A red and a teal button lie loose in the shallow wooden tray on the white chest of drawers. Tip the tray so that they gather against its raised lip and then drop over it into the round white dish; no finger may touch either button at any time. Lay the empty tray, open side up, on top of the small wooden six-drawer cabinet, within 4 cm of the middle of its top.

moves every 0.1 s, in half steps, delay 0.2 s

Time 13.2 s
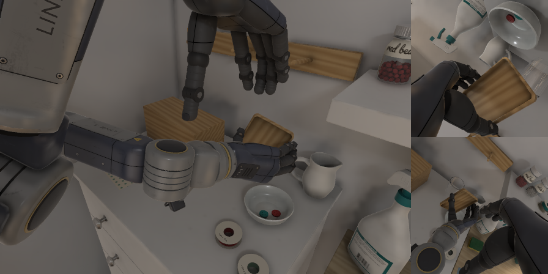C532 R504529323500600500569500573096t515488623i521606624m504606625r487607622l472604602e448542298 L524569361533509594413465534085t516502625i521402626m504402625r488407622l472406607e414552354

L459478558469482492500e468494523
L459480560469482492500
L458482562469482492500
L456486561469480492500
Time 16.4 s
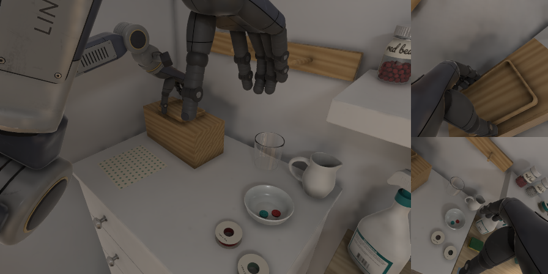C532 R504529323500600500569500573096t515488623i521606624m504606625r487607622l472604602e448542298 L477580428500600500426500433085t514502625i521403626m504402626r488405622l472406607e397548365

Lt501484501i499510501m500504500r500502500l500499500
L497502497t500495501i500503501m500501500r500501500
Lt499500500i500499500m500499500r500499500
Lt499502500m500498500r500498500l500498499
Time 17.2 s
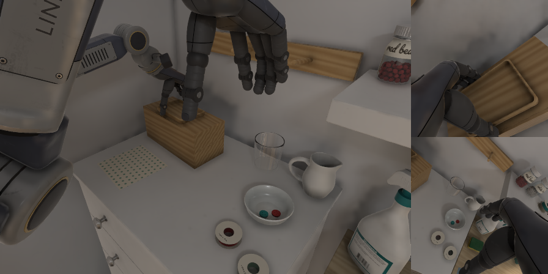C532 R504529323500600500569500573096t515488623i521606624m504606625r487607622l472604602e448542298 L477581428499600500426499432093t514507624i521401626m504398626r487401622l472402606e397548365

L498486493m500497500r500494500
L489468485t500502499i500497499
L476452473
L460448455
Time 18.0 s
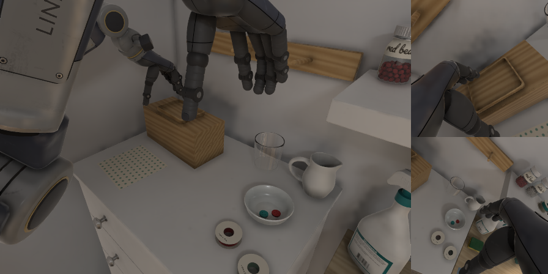C532 R504529323500600500569500573096t515488623i521606624m504606625r487607622l472604602e448542298 L466567416500600500426500432096t515513623i521397625m504394626r487393622l472396602e388553363

L481488477e484502498
L491496487
L498498493
hold
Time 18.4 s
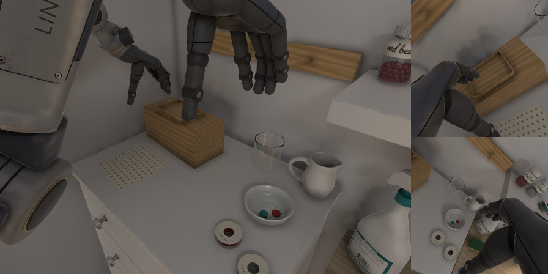C532 R504529323500600500569500573096t515488623i521606624m504606625r487607622l472604602e448542298 L461564411500600500426500432096t515512623i521397625m504394626r487393622l472396602e384555361

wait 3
L501498496
L503498495
hold
hold
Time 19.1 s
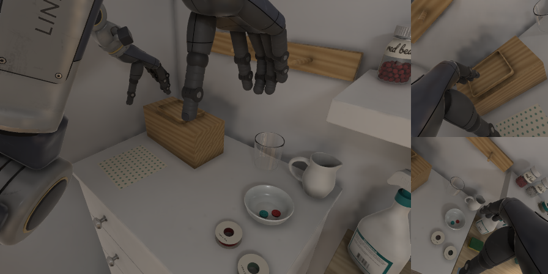C532 R504529323500600500569500573096t515488623i521606624m504606625r487607622l472604602e448542298 L461564410500600500426499432096t515512623i521397625m504394626r487393622l472396602e384555362

hold
L499498498
hold
hold
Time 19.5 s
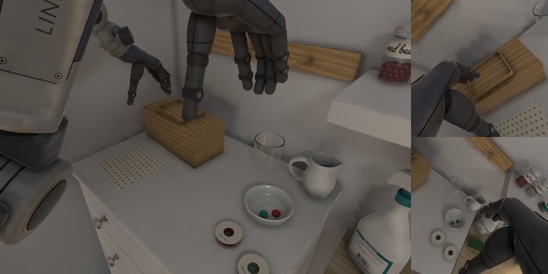C532 R504529323500600500569500573096t515488623i521606624m504606625r487607622l472604602e448542298 L461564410500600500426499432096t515512623i521397625m504394626r487393622l472396602e384555362

hold
hold
hold
hold
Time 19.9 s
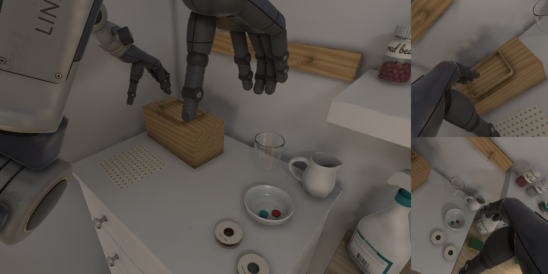C532 R504529323500600500569500573096t515488623i521606624m504606625r487607622l472604602e448542298 L461564410500600500426499432096t515512623i521397625m504394626r487393622l472396602e384555362

hold
hold
hold
hold
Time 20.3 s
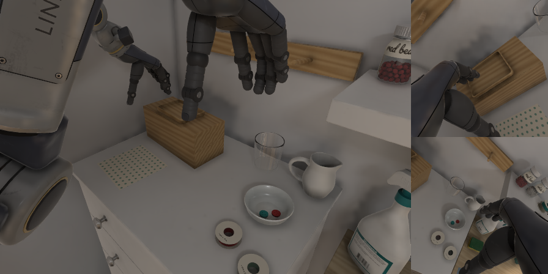C532 R504529323500600500569500573096t515488623i521606624m504606625r487607622l472604602e448542298 L461564410500600500426499432096t515512623i521397625m504394626r487393622l472396602e384555362

done
